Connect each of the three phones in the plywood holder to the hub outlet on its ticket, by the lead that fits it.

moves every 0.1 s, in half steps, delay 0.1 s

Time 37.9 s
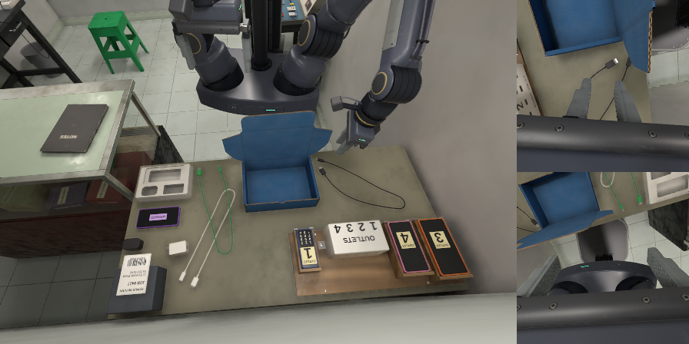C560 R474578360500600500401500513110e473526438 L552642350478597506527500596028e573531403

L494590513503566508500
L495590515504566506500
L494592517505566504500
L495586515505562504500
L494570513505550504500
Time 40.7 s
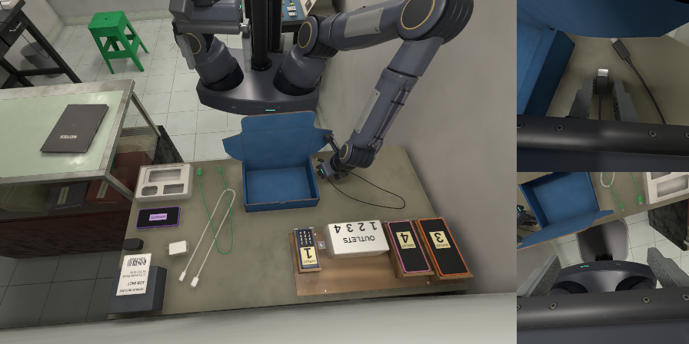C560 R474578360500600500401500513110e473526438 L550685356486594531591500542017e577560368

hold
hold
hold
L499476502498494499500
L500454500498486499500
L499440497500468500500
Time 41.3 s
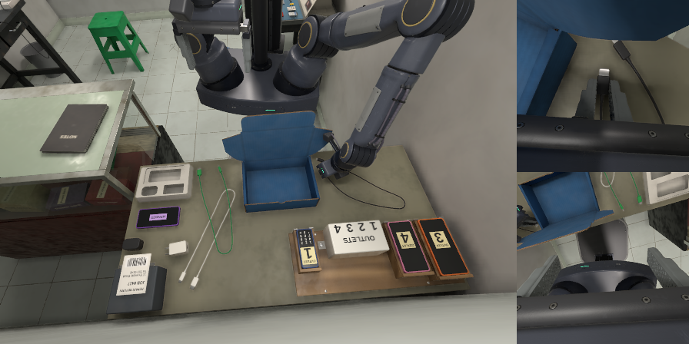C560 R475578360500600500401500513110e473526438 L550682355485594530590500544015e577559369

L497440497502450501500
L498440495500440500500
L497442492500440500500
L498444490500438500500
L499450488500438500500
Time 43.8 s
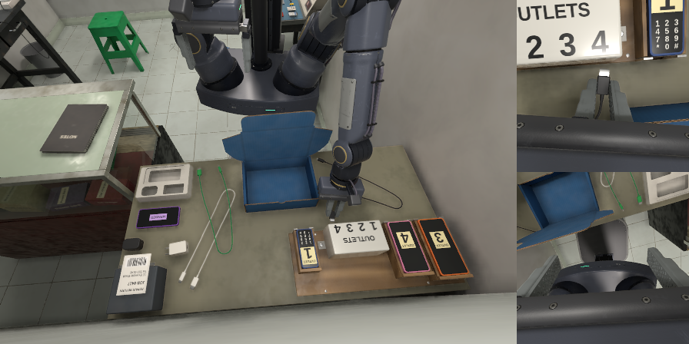C560 R474578360500600500401500513110e473526438 L547670309499594466400500504015e544546370

L501512498498482499500
L499504502
hold
hold
L498498499
L499500497
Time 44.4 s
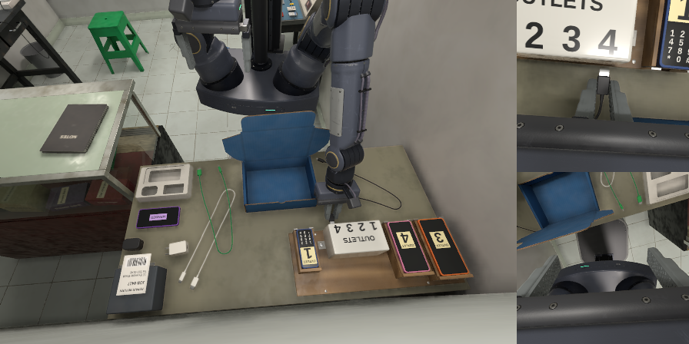C560 R474578360500600500401500513110e473526438 L547673309503594465400500493015e537550367

L500500496502500501500
L500500496
L499498493500500500500
L500498491
L500496489498500499500
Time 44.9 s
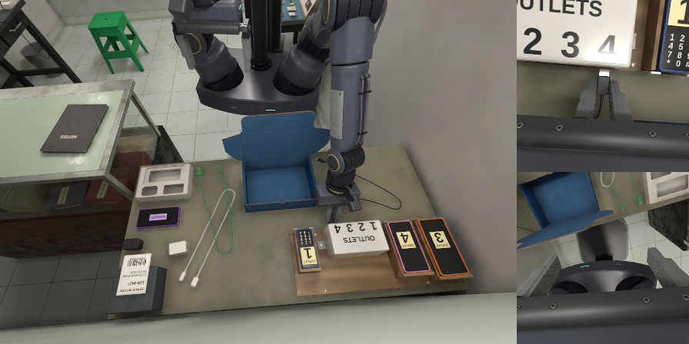C560 R474578360500600500401500513110e473526438 L547673307503594466400500493015e537551366

L499496487496500500500
L499496482
L500496480494500499500
L500496476
L500496476492500499500
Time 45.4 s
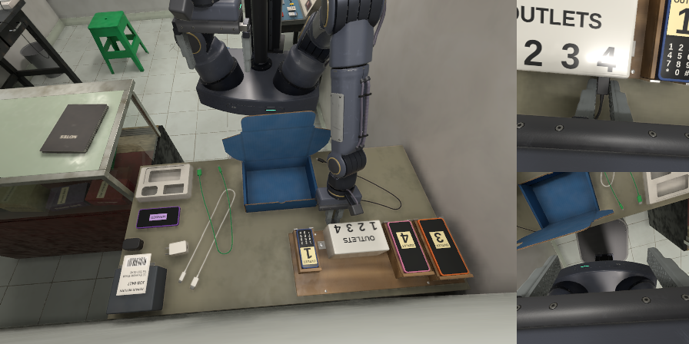C560 R474578360500600500401500513110e473526438 L548673305503594465400500493015e536552365

L501496474
hold
hold
L500496491496502500500
L498496504500502500500
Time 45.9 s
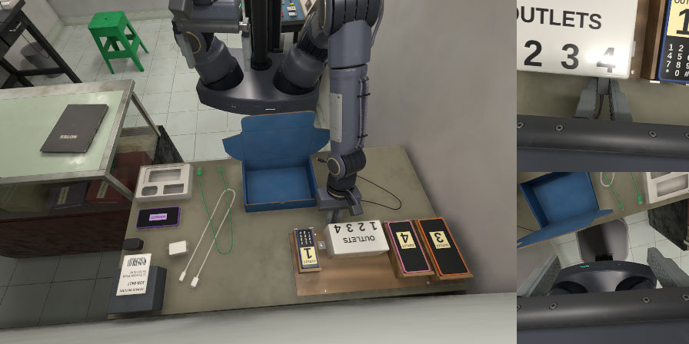C560 R474578361500600500401500513110e474526438 L547673305503594466400500492015e536552365

L499498508
hold
hold
L498498505502500501511
hold
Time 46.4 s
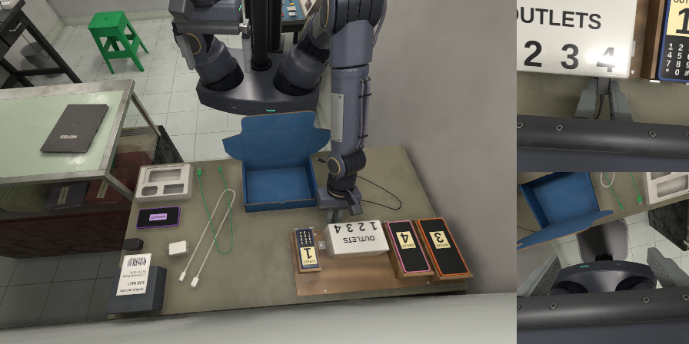C560 R474578360500600500401500513110e473526438 L547673305503594465400500493015e536551365

hold
L498498505500500500500
hold
L498496504
hold
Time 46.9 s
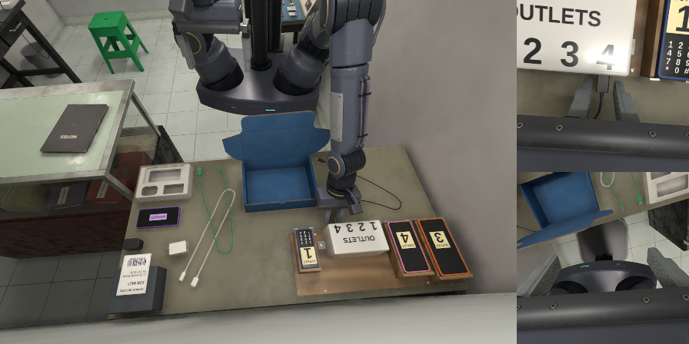C560 R474578360500600500401500513110e473526438 L547673305503594466400500493026e536551366

hold
hold
L500476504500506500500
L500454511500516500500
L504444526498534499500
L507454543498552499497
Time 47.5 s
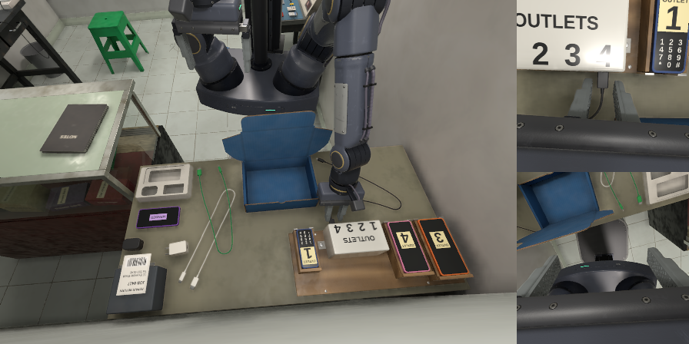C560 R474578360500600500401500513110e473526438 L547667306500594466400500501026e538548369

L516470558497560501500
L520484568499562502500e610482543
L522494573499564502500
L519498574499564502500
L521498575497562501500
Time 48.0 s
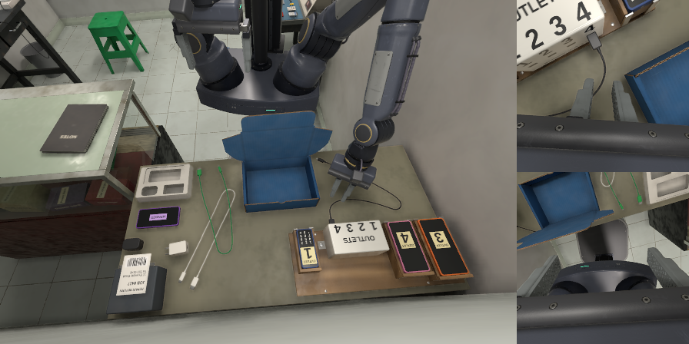C560 R474578360500600500401500513110e473526438 L552662322481593469415500552023e563540380

L520498577499562502500
L519498579499562502500
L520500577499562502500
L522498578499564502500
L520500577499564502500
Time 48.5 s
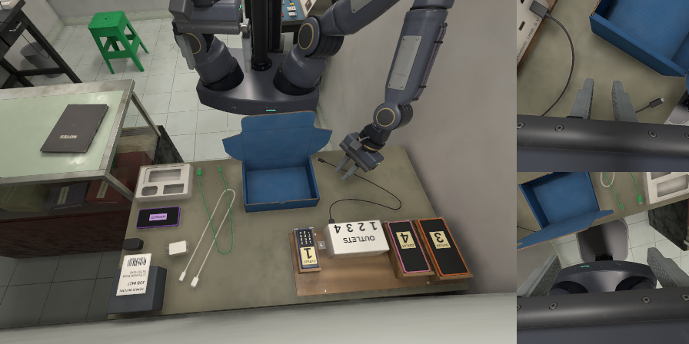C560 R474578360500600500401500513110e473526438 L557662341466593483454500589023e582541392

L516502575499564502500
L512508569500562500500
L502520563502562501500e510514492
L491534553501562503500e510524474
L478548545501562503500
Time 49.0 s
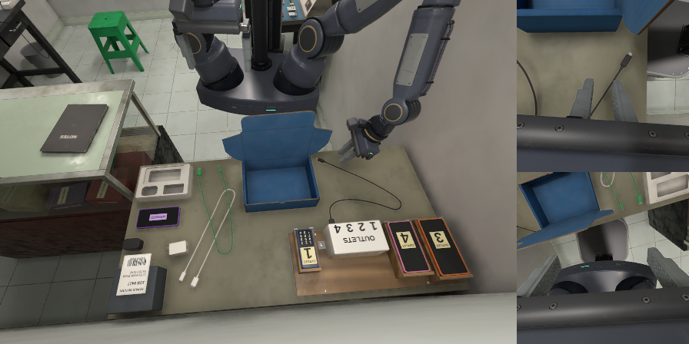C560 R474578360500600500401500513110e473526438 L560665359461592504509500600023e588542396

L473554536500558500500
L475546526500548500500
L483532519500534500500
L491516511500516500500
L496504505500506500500
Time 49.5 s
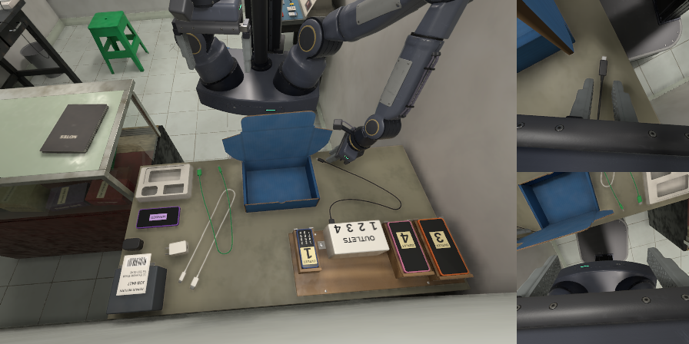C560 R474578360500600500401500513110e473526438 L555676366465591520549500587023e589551386

hold
hold
L486518507500498500500
L476536513500496500500
L476540515
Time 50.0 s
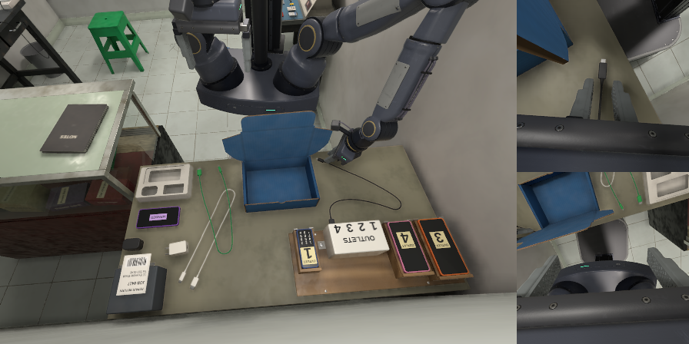C560 R474578360500600500401500513110e473526438 L554679367464591520549500587023e589553384

L482530511
L488516508
hold
L499498502
L499498502500500500477
hold
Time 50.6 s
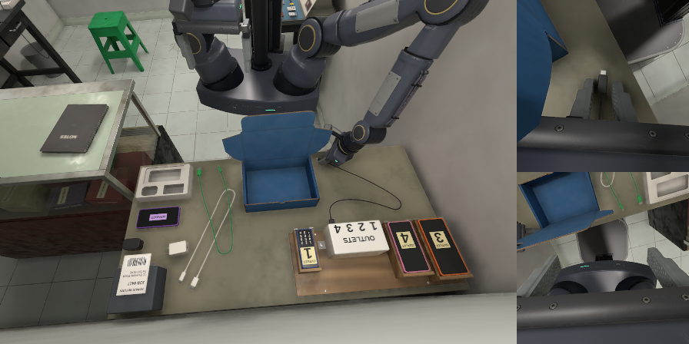C560 R474578360500600500401500513110e473526438 L551684368464591520548500588023e589558379

hold
hold
hold
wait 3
L511478496500496500500
L523454488500490500500
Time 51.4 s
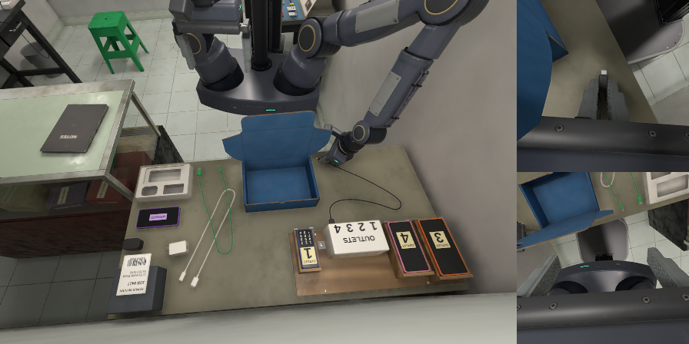C560 R474578360500600500401500513110e473526438 L551684368464591520548500588011e589558379

L536436479498470499500
L540430474498450499500
L544430470500438500500
L543436467500438500500
L546450457500438500500
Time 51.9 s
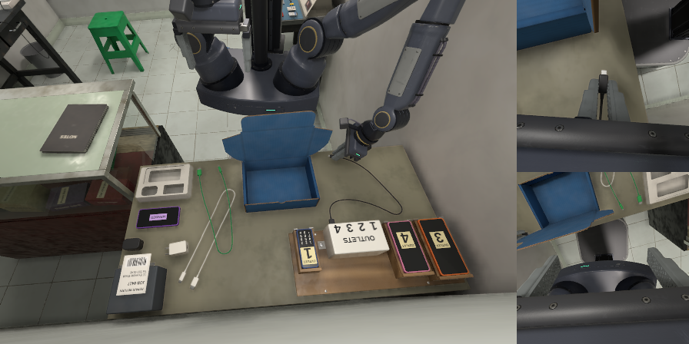C560 R475578360500600500401500513110e473526438 L559670363460591508519500598011e590546393

L547464449500438500500
L550482439499436502500
L550492433500436500500
L549498430500438500500
L550498428498438499500
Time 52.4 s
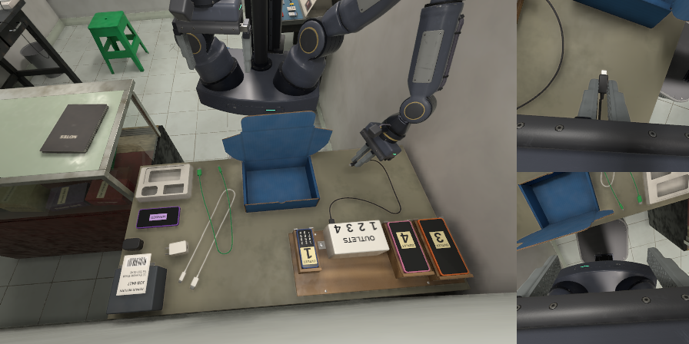C560 R475578360500600500401500513110e473527438 L572662349462591486464499593011e590543399

L550498428498438499500
L550498428498438499500
L550498428498438499500
L550498428498436499500
L547502429500436500500
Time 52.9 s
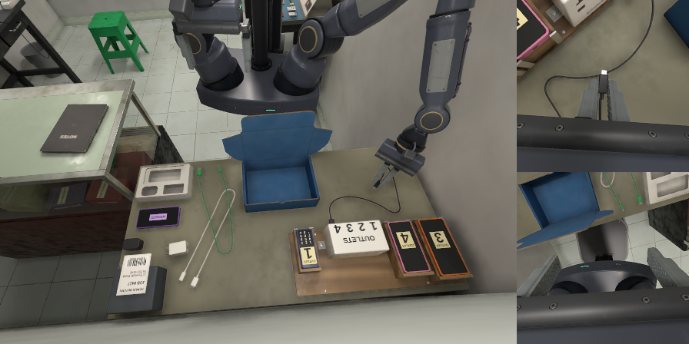C560 R474578360500600500401500513110e473526438 L585662330475591467420500560011e589545394

L541510438500438500500
L534528445500438500500
L522542457499440497500
L511544472499452497500
L503536484498466499500
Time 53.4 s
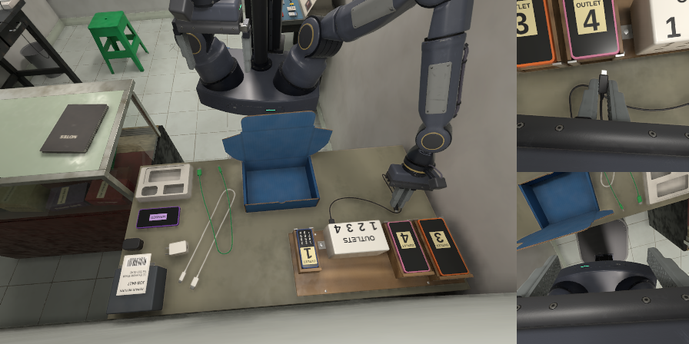C560 R475578360500600500401500513110e473526438 L595668314496591459400500509011e582550381

L500520496500482500500
L497506501
hold
hold
L500498500
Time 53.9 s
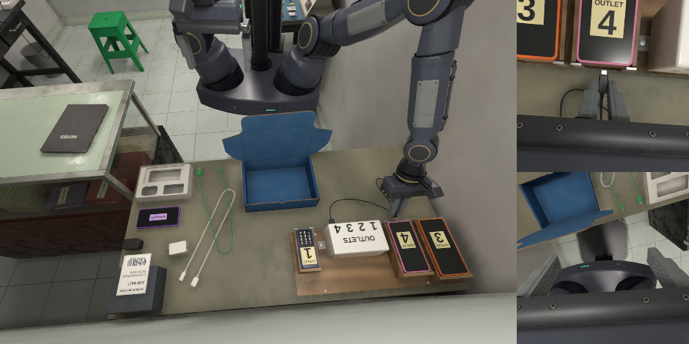C560 R474578360500600500401500513110e473526438 L596673311503591459400500493011e579553375

L502498496
L500498496
L498498495
L498498495
L499498493498500499500
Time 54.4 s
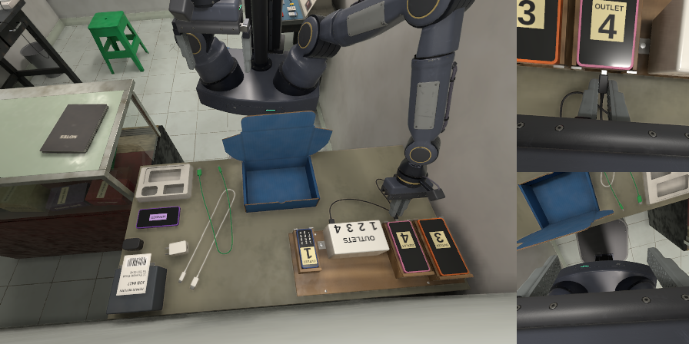C560 R474578360500600500401500513110e473526438 L596673310503591459400500493011e579554374

L500496491
L499496488496500500500
L498496484
L500496480494500499500
L501496478
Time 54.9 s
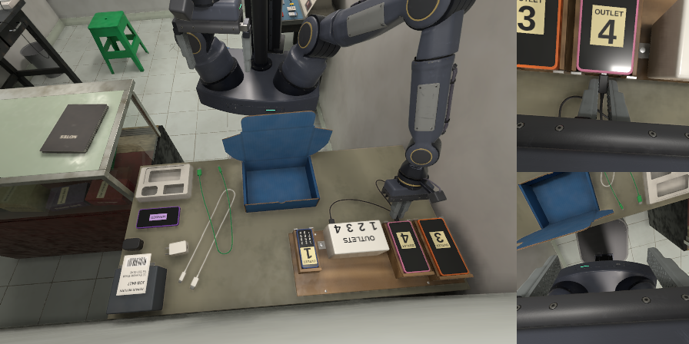C560 R475578360500600500401500513110e473526438 L596673308503591458400500493011e579555374

L500496476494500499500
hold
hold
hold
L499496493496500498500
L499496506499500497500
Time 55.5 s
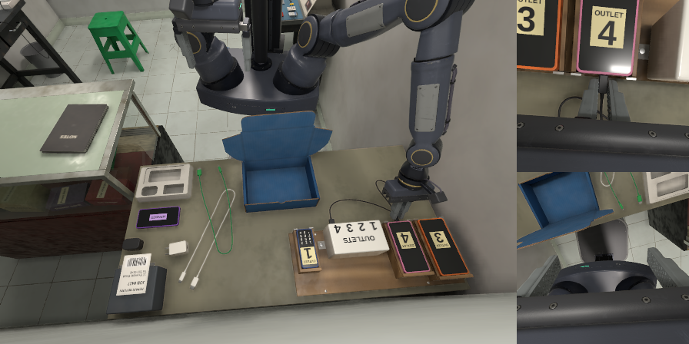C560 R474578361500600500401500513110e474527438 L596673308502591459400499493011e578555373

L498496510501500498500
hold
hold
hold
L498496504
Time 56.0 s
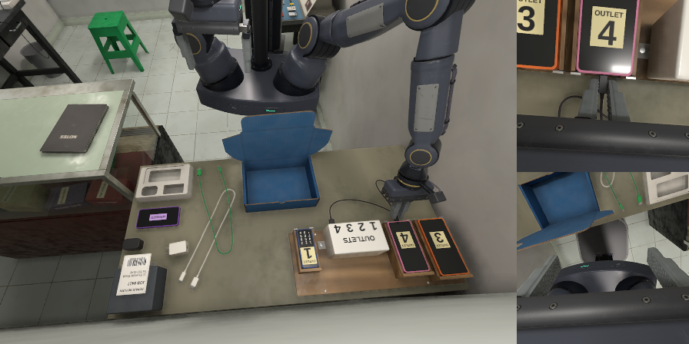C560 R474578360500600500401500513110e473526438 L596673308503591459400500493011e578554373

hold
hold
hold
L500496504500500500511
hold
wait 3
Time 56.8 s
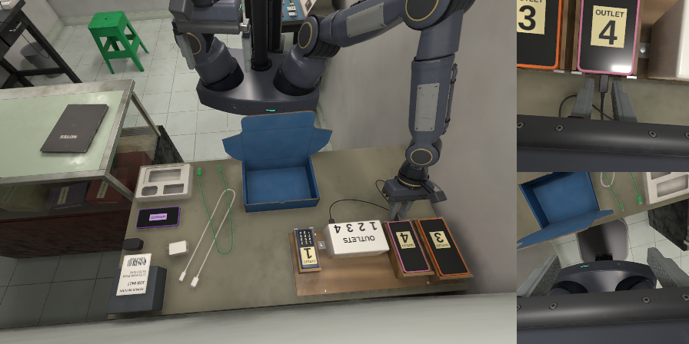C560 R474578360500600500401500513110e473526438 L597673309503591459400500493022e578554374

L497500501
hold
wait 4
L497496501
hold
hold
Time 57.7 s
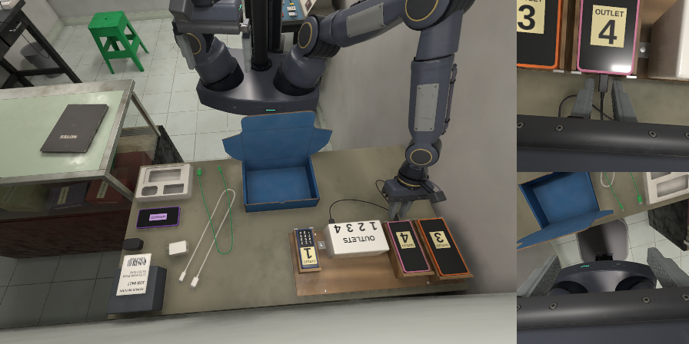C560 R474578360500600500401500513110e473526438 L596673309503591459400500493022e578554374

hold
R476500515 L498470505500502500500
R449500530 L492440512504506500500
R421498543 L474414519511516500500
R403498550 L449412525518526499500
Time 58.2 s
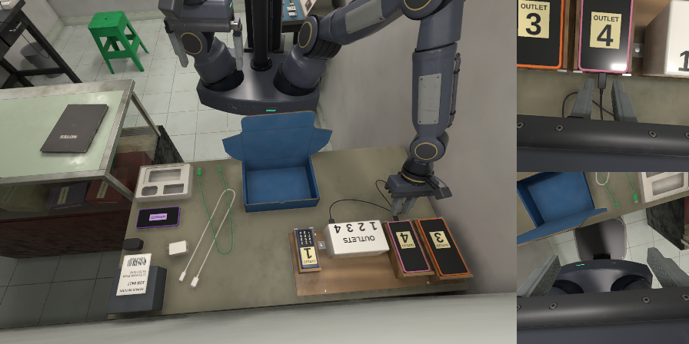C560 R468578363500600500401500513110e471525441 L595665310502592461400500496022e576550376

R396498554 L420434525521532498500
R394500555 L396462525521532498500
R395498553 L382484523519532497500
R395498553e455498541 L380490523520530496500
R394498555e470502537 L378494522518530495500
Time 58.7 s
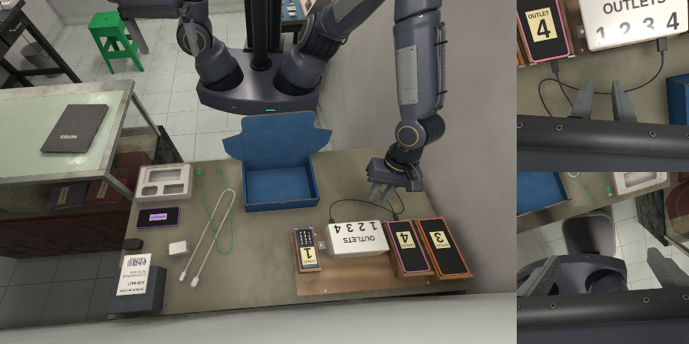C560 R442578376501600500401501512110e455522453 L572654316495597478403500523022e561540381

R398498555e482502529 L383494521518528495500
R398498555e490502522 L384494522519528493500
R401498554e493502515 L385492520517528492500
R419500542e495502506 L406496519511524494500
R445498530e497500503 L434496514508516497500
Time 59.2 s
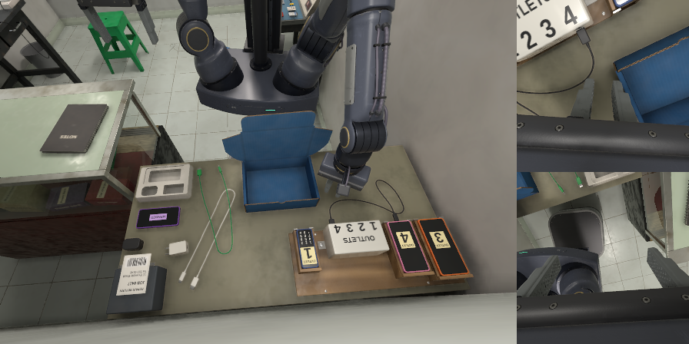C560 R417578389501600500401501512110e450522460 L543652321497600494411501547022e544538379

R470496517 L465498508505508498500
hold
hold
hold
R501500503
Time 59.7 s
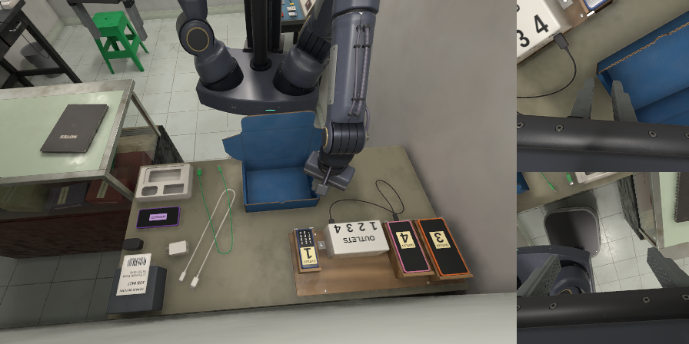C560 R411578392500600500401500512110e449522461 L536652322499600497414500551022e539538379

hold
hold
L502500501
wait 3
B504497496
B513489487
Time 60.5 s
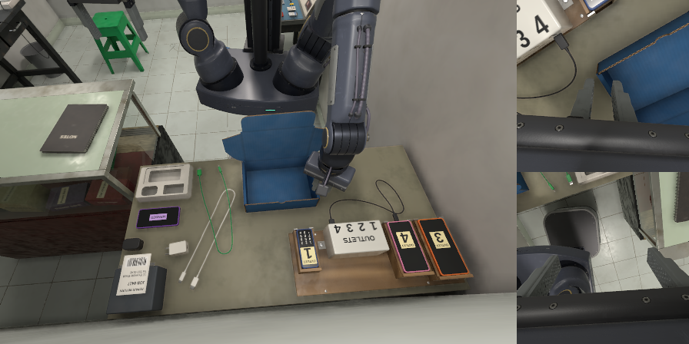C560 R411578392500600500401500513110e449522461 L537652322498600497414500551022e539538379

B525478475
B533470467
B536467464
B532471468
B522480478
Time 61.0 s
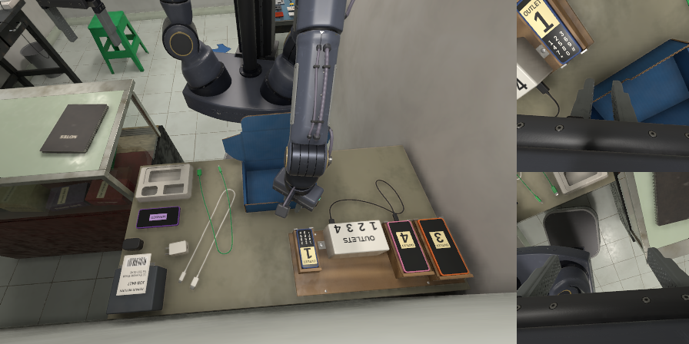C560 R393579388500600500402500521110e437522454 L512652308498600497419500558022e519538365

hold
hold
hold
hold
hold
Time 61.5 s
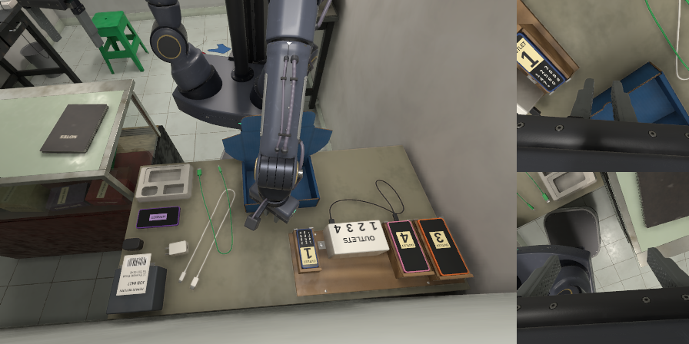C560 R386578389500600500403500525110e432522452 L502652303498600497421500561022e511538360

hold
hold
hold
hold
hold
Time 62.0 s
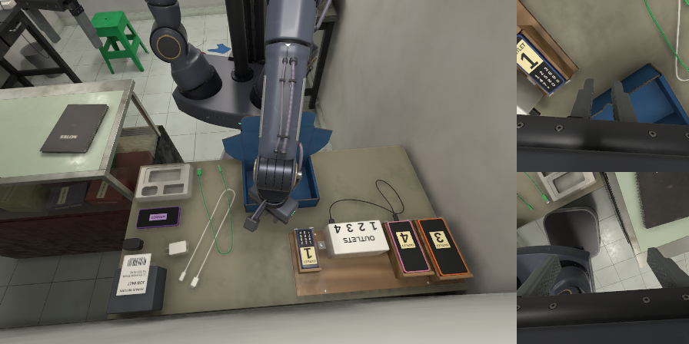C560 R386578388500600500403500525110e432522451 L501652303498600497421500562022e511538359

L477502512501512498500
L451506523503526499500
L420510534503540497500
L405512542503546497500
L396512545504552495500
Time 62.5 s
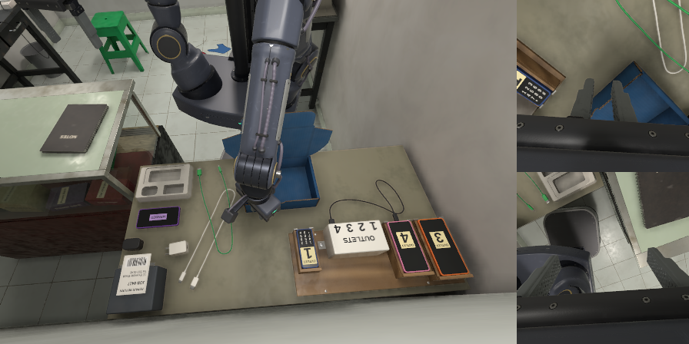C560 R386578388500600500403500525110e432522451 L490654307500600499435500576022e507538360

L398512546504552495500
L396512545502554494500
L400512545501552496500
L401512551501556496500
L411514556502556494500e444514518
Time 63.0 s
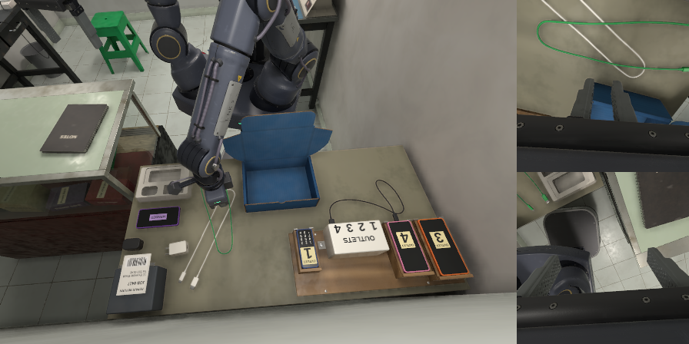C560 R385578388500600500403500525110e432522451 L463657318504600501477500597022e494541361

L430512564500558494500e451506524
L448510574500562494500e464498529
L471508579499562496500e480490531
L489508584499562496500
L502506589497562495500
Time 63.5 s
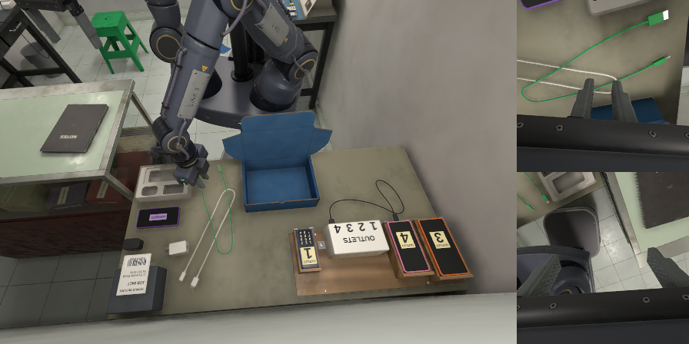C560 R385578388500600500403500525110e432522451 L449661336509600497530500595022e483542368

L508508588495562494500
L514520578495560494500
L517534566495562494500
L523552549495562494500
L523560534495558496500
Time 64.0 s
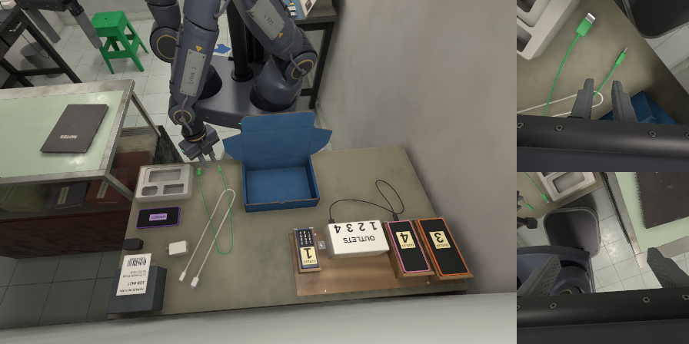C560 R385578388500600500403500525110e432522451 L451666356510599487576501565022e479539377

L521556519497546497500
L517542514499534497500
L511522505498516499500
hold
hold
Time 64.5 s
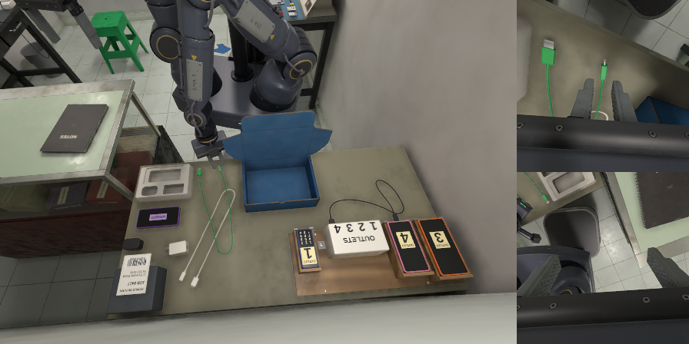C560 R385578388500600500403500525110e432522451 L455677360507598482592500538022e469544381

L500498500500500500500
hold
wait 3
L504498501
hold
L503500503
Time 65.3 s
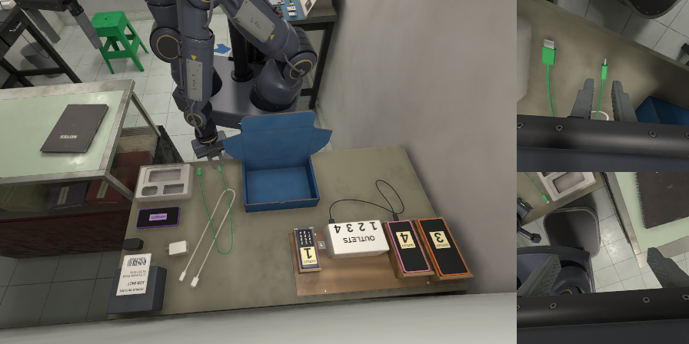C560 R385578388500600500403500525110e432522451 L455677359508598482592500538022e469544381

hold
hold
L502498501
L502508501
L504528501499502502500
L503538503
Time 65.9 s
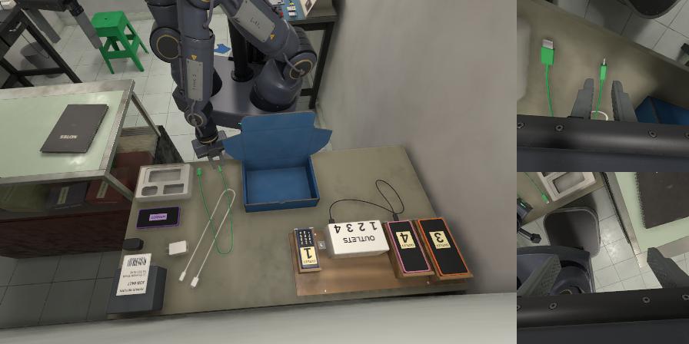C560 R385578388500600500403500525110e432522451 L455678360508598482592500538022e469545381

L503536503
L500524500
L502510501
hold
L501498503500500500478
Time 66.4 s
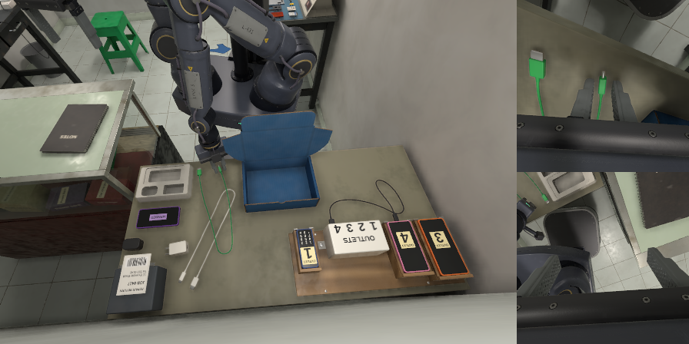C560 R385578388500600500403500525110e432522451 L456685360507598482593500537022e462551382

hold
hold
hold
hold
hold
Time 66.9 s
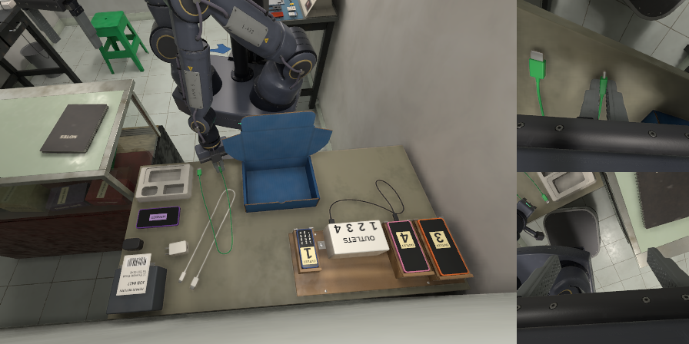C560 R385578388500600500403500525110e432522451 L456685360507598482593500537008e462551382

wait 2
L496474499500496500500
L490448497500488500500
L484422491500468500500
L482412484500448500500
L484414470500438500500e558460495
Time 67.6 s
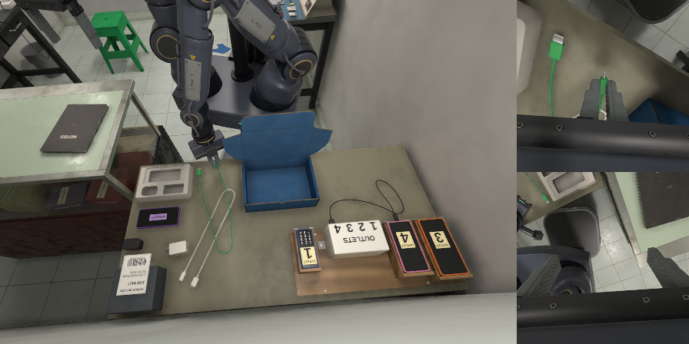C560 R385578388500600500403500525110e432522451 L453673358509598483586501551008e470544380

L492432458502438501500e540476492
L503456436502438501500
L513474418500438500500
L521488404500436500500
L524494401500436500500
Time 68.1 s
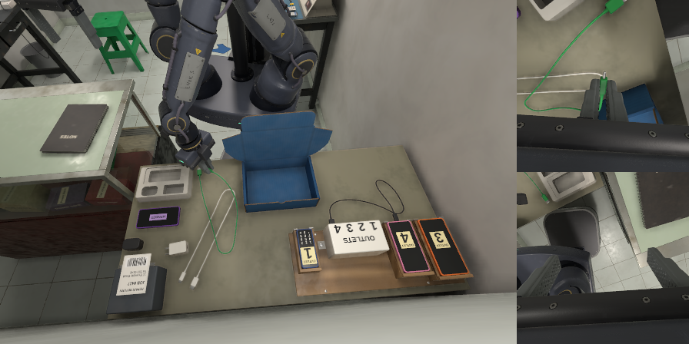C560 R385578388500600500403500525110e432522451 L453660343517598492546500589008e480539376

L531496405500436500500
L539498416498438499500
L552498428498438499500
L566498443500438500500
L582498458500438500500
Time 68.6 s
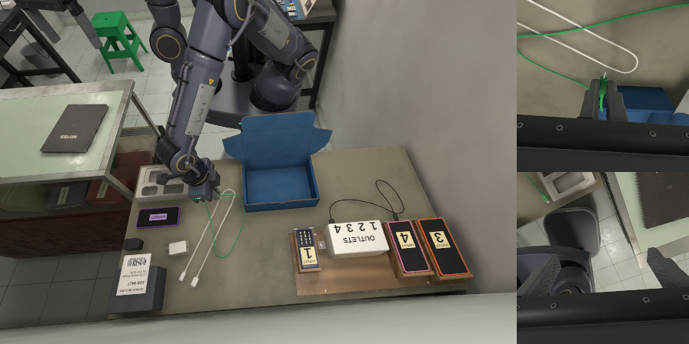C560 R385578388500600500403500525110e432522451 L462660321519598502491500600008e483545364

L595500471498438499500
L603502484500438500500
L609500488500438500500e545492484
L614500489500438500500e545494484
L614500491500438500500
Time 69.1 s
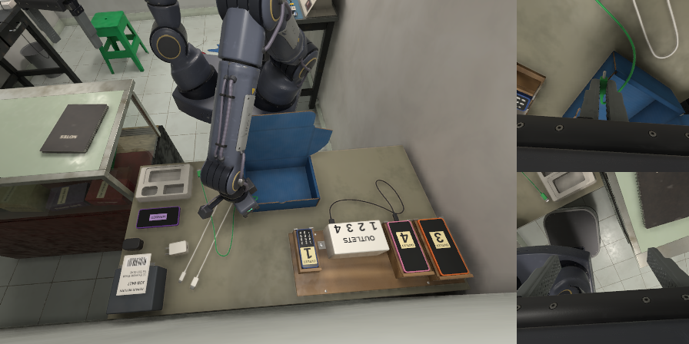C560 R386578388500600500403500525110e432522451 L488660314515598512439500579008e493544358

L612502491500438500500
L612502491500436500500
L605506491500438500500
L598514488501440498500
L578536484501438498500
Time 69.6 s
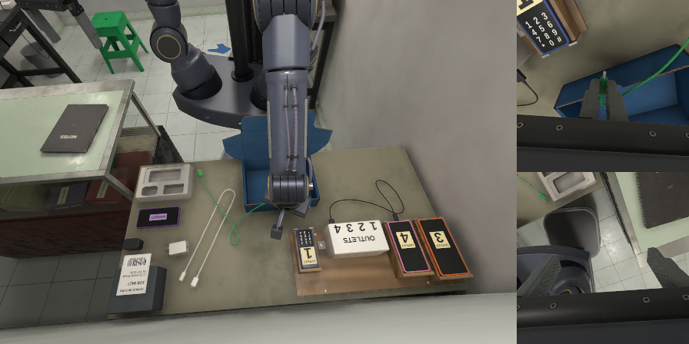C560 R386578388500600500403500525110e432522451 L516661312506598518406499535008e507544353

L552554481500442500500
L528558484500452500500
L510546486498466499500
L500526494498484499500
hold
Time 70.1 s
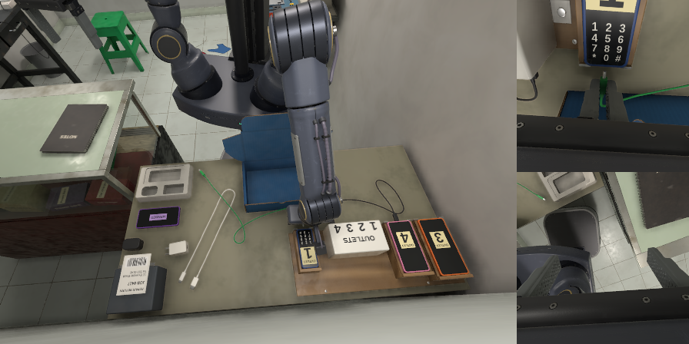C560 R386578388500600500403500525110e432522451 L525674307499598519400500494008e512554343

hold
L499496502500500500500
hold
L499498502
hold
